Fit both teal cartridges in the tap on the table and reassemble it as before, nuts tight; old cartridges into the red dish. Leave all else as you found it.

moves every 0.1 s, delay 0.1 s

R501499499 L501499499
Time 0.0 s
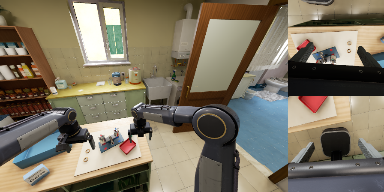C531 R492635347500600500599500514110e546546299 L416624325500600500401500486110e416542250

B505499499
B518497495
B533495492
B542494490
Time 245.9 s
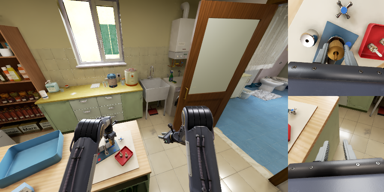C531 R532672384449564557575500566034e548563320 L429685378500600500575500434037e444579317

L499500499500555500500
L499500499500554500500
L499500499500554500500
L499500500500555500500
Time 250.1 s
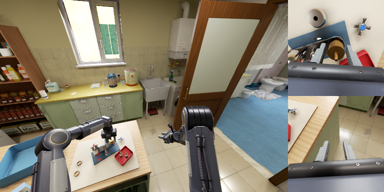C531 R532671384449564557575500566034e548563319 L429685378500600500595500531050e405591312

L500499499500444500500
L500499499501445500500
L500499499500446500500
L501499499500446500500
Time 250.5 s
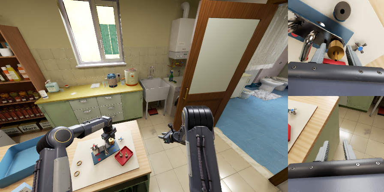C531 R532671384449564557575500566034e548563319 L429685378500600500541500591050e409587312

L501499500500446500500
L500499499500446500500
L500499499500446500500
L500499499500446500500
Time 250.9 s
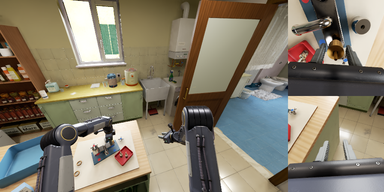C531 R532671384449564557575500566034e548563319 L429685378500600500462500593050e414584313

L500499499500445500500
L500499499500444500500
L500500499500446500500e510498502
L500500499500445500500
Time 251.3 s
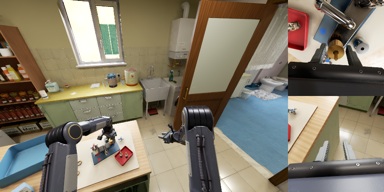C531 R532671384449564557575500566034e548563319 L429685378500600500407500537050e420581314

L500499499500445500500
L500499499500445500500
L500499499501445500500
L500499499501446500500
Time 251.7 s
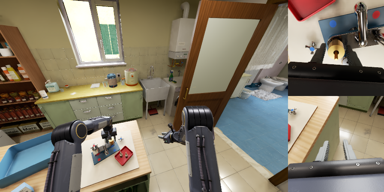C531 R532671384449564557575500566034e548563319 L429685378500600500410500457050e426580315

L500499499500445499500
L500500499500445499500
L500500499500445500500
L501499499500444500500
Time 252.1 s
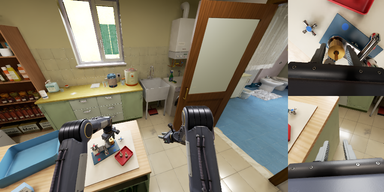C531 R532671384449564557575500566034e548563319 L429685378500600500468500405050e432578316

L500499499500446500500
L500499499500445500500
L500499499500445500500
L500499499500446500500
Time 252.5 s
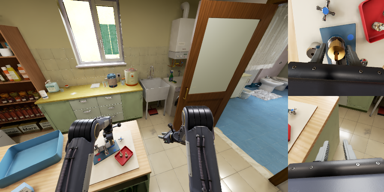C531 R532671384449564557575500566034e548563319 L429685378500600500548500412050e440578317

L500499499500447500500
L500500499500463500500
hold
L499499499500497500500
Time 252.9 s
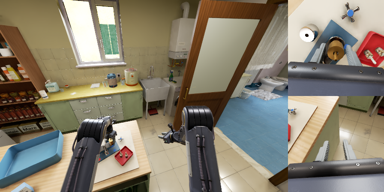C531 R532671384449564557575500566034e548563319 L429685378500600500593500464050e446579317

L499499499500500500460
L500499499500500500460
L500500498500500500460
hold
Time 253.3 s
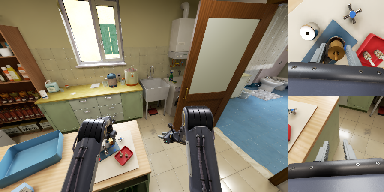C531 R532671384449564557575500566034e548563319 L429685378500600500594500467050e446579317

L500499499501501500462
L500499499
L500499499500502500500
L500499499500518500500
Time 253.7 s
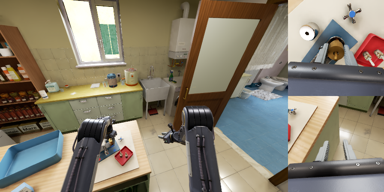C531 R532671384449564557575500566034e548563319 L429685378500600500594500467037e446579317

L500499499500539500500
L500499499500552500500
L500499499500554500500
L499499499500555500500
